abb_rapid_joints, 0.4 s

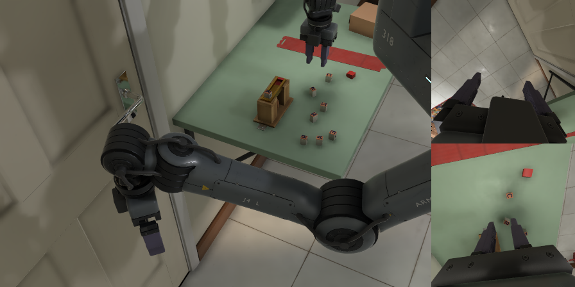R joints -17 108 -88 118 15 -9 42, -11 -548 910, 0 1 -100, -72 69 0, 34. L joints 37 -15 -25 73 10 -112 20, 564 -14 1054, 0 0 -100, 0 -100 0, 94. Torso joints 556. Base. Camera 518 544 1806, -12 -69 -72, -96 26 -9
T_ROB_R: MoveAbsJ [-16.7,108.0,-88.2,117.6,15.2,-9.2,41.8], vmax, fine, tool0;
T_ROB_R: g_MoveTo 34.0;
T_ROB_L: MoveAbsJ [36.8,-15.0,-24.8,72.7,9.6,-112.2,19.6], vmax, fine, tool0;
T_ROB_L: g_MoveTo 94.0;
Set_torso [556.4];
Set_base [0.0,0.0,0.0];

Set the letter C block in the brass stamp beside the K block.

T_ROB_R: MoveAbsJ [-19.3,99.1,-94.5,106.3,23.9,-6.0,39.7], vmax, fine, tool0;
T_ROB_L: MoveAbsJ [36.8,-15.0,-24.8,72.6,9.6,-112.1,19.6], vmax, fine, tool0;
Set_base [0.0,0.1,0.0];
